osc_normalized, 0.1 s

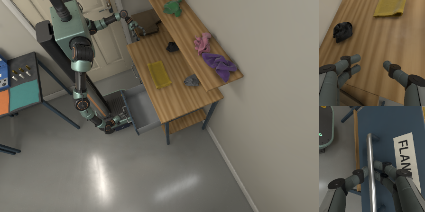R 134 -364 682, 73 44 -52, 59 -1 81, 3, tips 0 -12 145, 12 10 147, -12 6 147. L 523 220 921, 38 -55 -74, -92 -19 -33, 44, tips 0 31 145, 12 -30 147, -12 -30 146. Base. Camera 266 -1108 2148, 11 43 -90, 93 -36 -6

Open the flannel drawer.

[-0.042, 0.002, 0.000, 0.000, 0.000, 0.000, 1.00, 0.000, 0.000, 0.000, 0.000, 0.000, 0.000, 0.000, 0.000, 0.000, 0.000, 0.000, 0.000, 0.000, 0.000, 0.000, 0.30, 0.000, 0.000, 0.000, 0.000, 0.000, 0.000, 0.000, 0.000, 0.000, 0.000, 0.000, 0.000]
